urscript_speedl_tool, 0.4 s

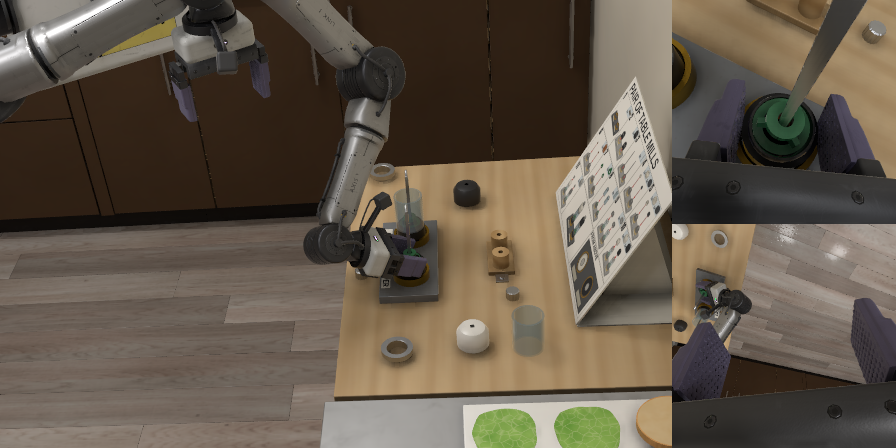R -222 664 1273, 0 100 0, -89 0 -45, 94. L 6 1226 1632, 86 45 25, 28 1 -96, 55. Base. Camera 2127, -6 57 82, 99 11 0

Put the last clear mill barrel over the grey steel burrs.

speedl(in_tool([0.000, 0.000, 0.000, 0.00, 0.00, 0.00]), a=5) # right
rq_move(0) # right
speedl(in_tool([0.000, 0.000, 0.000, 0.00, 0.00, 0.00]), a=5) # left
rq_move(43) # left
set_base([0.000, 0.000, 0.000])
